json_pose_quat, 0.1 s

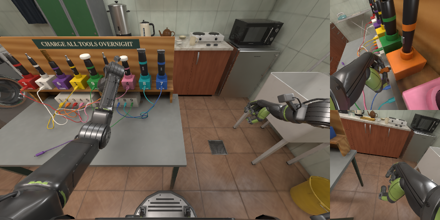R 439 -374 166, 16 43 -89, 96 -26 4, 16, tips 17 25 107, 17 69 108, 7 43 74, -10 40 66, -21 39 59. L 671 337 147, 38 4 -92, 1 -100 -3, 0, tips 17 -37 105, 18 -60 107, 6 -45 63, -10 -43 55, -22 -42 51. Base. Head 0 46. Camera 103 -2 556, 69 0 -72, 0 -100 0
{"right": {"position": [0.439, -0.374, 0.166], "rotation": [0.126, -0.770, -0.593, -0.199], "gripper": 0.016, "thumb": [0.017, 0.025, 0.107], "index": [0.017, 0.069, 0.108], "middle": [0.007, 0.043, 0.074], "ring": [-0.010, 0.040, 0.066], "little": [-0.021, 0.039, 0.059]}, "left": {"position": [0.671, 0.337, 0.147], "rotation": [0.018, -0.981, -0.003, -0.193], "gripper": 0.000, "thumb": [0.017, -0.037, 0.105], "index": [0.018, -0.060, 0.107], "middle": [0.006, -0.045, 0.063], "ring": [-0.010, -0.043, 0.055], "little": [-0.022, -0.042, 0.051]}, "base": [0.000, 0.000, 0.000], "head": [0.000, 0.801]}

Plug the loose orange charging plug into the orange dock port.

{"right": {"rotation": [0.125, -0.770, -0.593, -0.199], "thumb": [0.016, 0.025, 0.106], "index": [0.017, 0.070, 0.108], "little": [-0.021, 0.040, 0.059]}, "left": {"position": [0.672, 0.337, 0.147], "rotation": [0.019, -0.981, -0.004, -0.194], "thumb": [0.022, -0.064, 0.083], "index": [0.025, -0.030, 0.083], "little": [-0.022, -0.042, 0.050]}, "head": [-0.002, 0.800]}
